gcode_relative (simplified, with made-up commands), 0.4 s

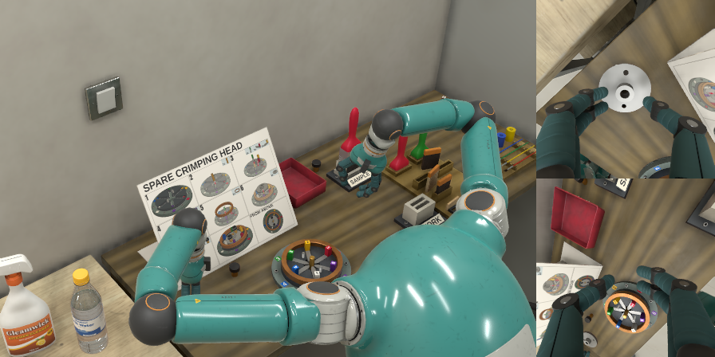R 427 -161 965, 31 6 -95, -80 -52 -29, 30, tips 0 -24 145, 12 23 147, -12 23 146. L 429 323 851, 0 1 -100, 78 -63 0, 48, tips 0 33 145, 12 -32 147, -12 -32 147. Base. Camera -616 921 2172, 62 -48 -63, -60 -80 2

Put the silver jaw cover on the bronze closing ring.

T1 G91 G1 X0.0 Y0.0 Z0.0 A0.0 B0.0 C0.0 S30.0
T2 G91 G1 X0.6 Y0.0 Z-22.6 A-0.3 B0.0 C-0.3 S32.8
T2 M100 (thumb) 0.0 -8.4 0.1
T2 M100 (index) 0.0 8.2 0.1
T2 M100 (middle) 0.0 8.2 0.1
